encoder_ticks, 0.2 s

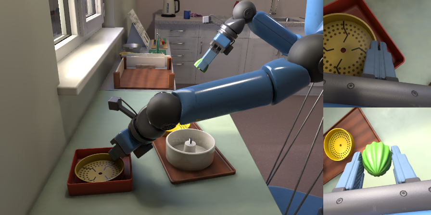R joints -2 -16 136 0 -85 -163, 439 -207 882, 58 1 -81, -21 -96 -17, 47. L joints 2 35 43 38 -50 121, 730 133 744, 50 -45 -74, -65 -76 3, 2. Torso joints 629. Camera 675 752 1150, -9 -91 -41, -100 9 2
2030,1866,3600,2045,1085,194,47,2070,2441,2533,2475,1475,3422,2,629

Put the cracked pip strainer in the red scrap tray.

2029,1866,3600,2044,1084,194,37,2071,2440,2533,2475,1476,3421,17,629
